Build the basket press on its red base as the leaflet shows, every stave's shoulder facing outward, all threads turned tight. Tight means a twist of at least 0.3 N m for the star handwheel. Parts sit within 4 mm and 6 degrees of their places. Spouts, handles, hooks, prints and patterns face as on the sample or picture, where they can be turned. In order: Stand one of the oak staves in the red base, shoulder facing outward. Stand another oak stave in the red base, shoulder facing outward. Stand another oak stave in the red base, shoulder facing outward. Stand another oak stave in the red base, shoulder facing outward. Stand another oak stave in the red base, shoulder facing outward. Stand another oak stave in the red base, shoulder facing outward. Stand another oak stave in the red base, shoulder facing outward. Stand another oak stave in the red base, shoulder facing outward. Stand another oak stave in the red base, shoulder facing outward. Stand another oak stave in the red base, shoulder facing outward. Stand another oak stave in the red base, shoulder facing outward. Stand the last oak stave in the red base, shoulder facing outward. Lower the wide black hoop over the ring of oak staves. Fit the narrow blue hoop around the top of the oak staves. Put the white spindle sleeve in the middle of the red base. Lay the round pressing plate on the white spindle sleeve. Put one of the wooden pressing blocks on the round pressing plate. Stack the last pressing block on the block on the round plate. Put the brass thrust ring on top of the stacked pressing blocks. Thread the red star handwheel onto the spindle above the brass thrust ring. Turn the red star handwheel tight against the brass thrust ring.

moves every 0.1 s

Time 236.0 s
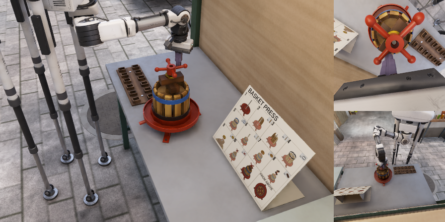C540 R513688550499600500408499539000e430630514

R500500463
R486500465e475502493
R474500474e467498493
R465500486e463498494
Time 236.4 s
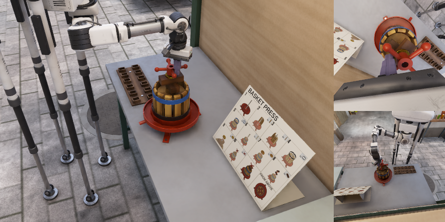C540 R510688537500600500408500539000e421632511

R463500502e465498496
R466501516e471495499
R476501528
R488500535
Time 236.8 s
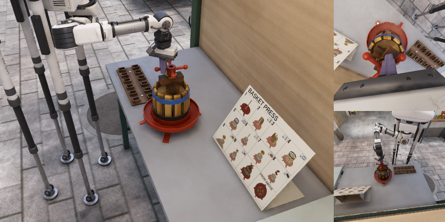C540 R494689541500600500408500539000e409630510

R504500537
R517501533
R529501523
R535501510e536499507
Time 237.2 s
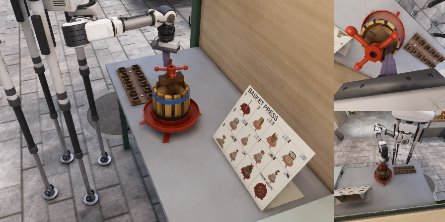C540 R500689555500600500408500539000e420629512

R533501497e528500506
R528500488
R519501484
R511501483
